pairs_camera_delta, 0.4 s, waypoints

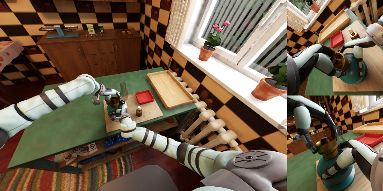R -180 72 617, -82 -8 56, 45 -71 54, 81, tips 13 -12 103, 18 89 104, 4 91 105. L -181 34 580, -7 68 73, -74 46 -49, 53, tips 13 -6 105, 18 -72 105, 4 -72 105. Base. Camera 1327, 5 -67 -74

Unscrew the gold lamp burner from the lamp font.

R: position x=+0 y=+5 z=+6 rotation rx=-0.3 ry=+0.3 rz=-0.4 grip=-5 thumb thumb_x=-15 thumb_y=+34 thumb_z=+2 index index_x=+0 index_y=+0 index_z=+0 middle middle_x=-2 middle_y=-36 middle_z=-2 | L: position x=+1 y=+0 z=+1 rotation rx=+3.2 ry=-34.2 rz=-38.8 grip=-17 thumb thumb_x=+1 thumb_y=-21 thumb_z=-3 index index_x=-1 index_y=+15 index_z=-2 middle middle_x=+0 middle_y=+11 middle_z=-2 | base forward=+0 left=+0 turn_left=+0.0
